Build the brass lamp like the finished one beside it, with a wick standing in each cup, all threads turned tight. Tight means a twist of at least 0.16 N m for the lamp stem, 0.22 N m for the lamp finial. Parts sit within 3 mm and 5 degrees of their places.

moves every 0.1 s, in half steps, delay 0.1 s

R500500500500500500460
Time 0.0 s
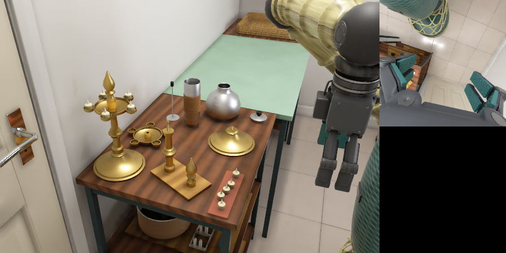C532 R560594368499600500468499405112e562555487

R495502507500500500460
R487504520500498500460
R471508541500496500500
R455514562500494500500
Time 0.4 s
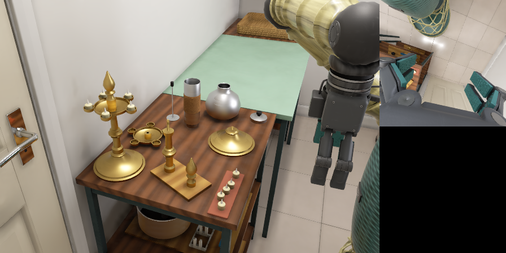C532 R558594371499600500468499405112e562556489

R443516579500492500460
R438516586500490500464
R436518587500488500500
R436520587502488499500e515520571
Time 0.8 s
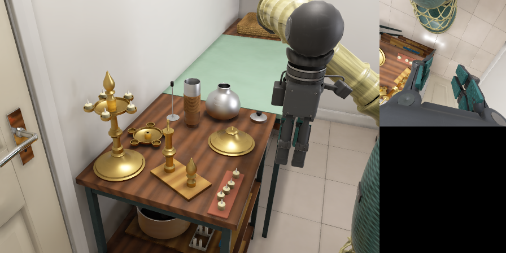C532 R546598388500600499475499403053e560564503

R433518586503488501500e526504567
R433514586501488502500e518518565
R433516586500486500500e514526560
R431520587502486499500e527506556
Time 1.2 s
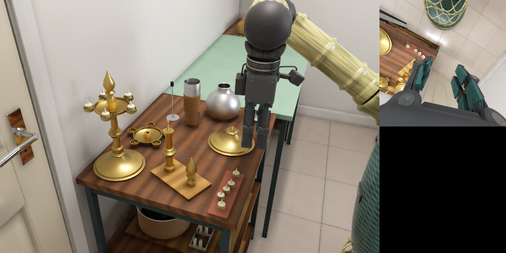C532 R531602407500600499484499401053e564569519

R433516586503486501500e526506552
R436514583501486502500
R431518585500486500500e511528546
R431520587500488500500e524506540
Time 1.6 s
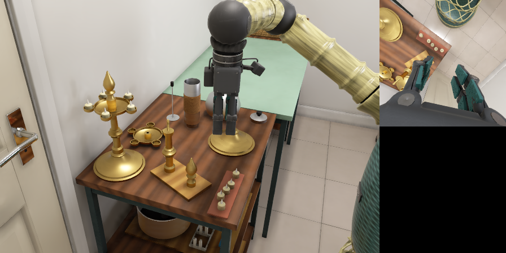C532 R516606426500600499495499400053e568573530

R435518585501488502500e524504535
R435518585501486502500
R433522586501488502500
R435522585501490502500
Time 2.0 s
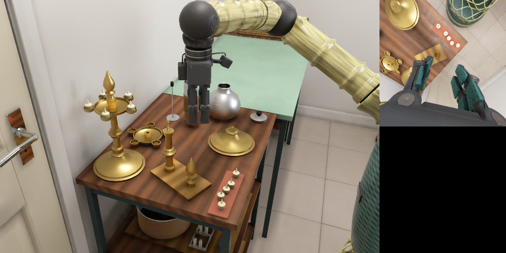C532 R502611445501600499505499400053e571577539

R439522584503490501500
R437524585503490501500
R446526571501492502500
R461526552501494502500
